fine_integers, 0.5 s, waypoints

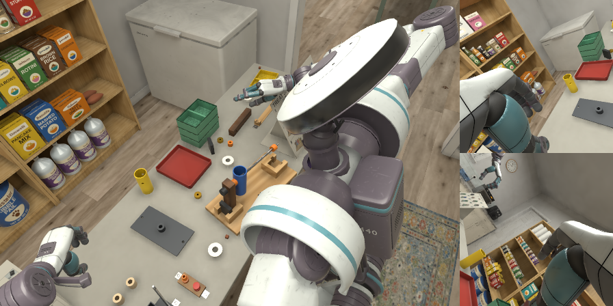R 496 -351 1102, 74 34 -58, 22 69 69, 59, tips 21 3 153, 21 112 155, 9 54 93. L 532 435 1151, 15 -15 -98, -77 60 -22, 47, tips 21 -24 153, 33 -91 155, 9 -92 155. Base. Camera -5 470 1907, 39 -52 -76, -84 -54 -6
49621,-35065,110167,6569,22119,7884,5930,2135,337,15308,2113,11190,15472,890,5425,9263,53190,43521,115131,-13350,27475,-3178,4666,2109,-2430,15302,3327,-9087,15474,908,-9184,15476,0,0,0

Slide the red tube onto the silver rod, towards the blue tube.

48763,-37112,112076,829,19765,5818,5892,2104,351,15311,2112,11196,15465,892,5405,9191,53237,43507,115189,-13350,27474,-3174,4689,2102,-2438,15302,3420,-9036,15494,910,-9174,15473,-23,-24,1
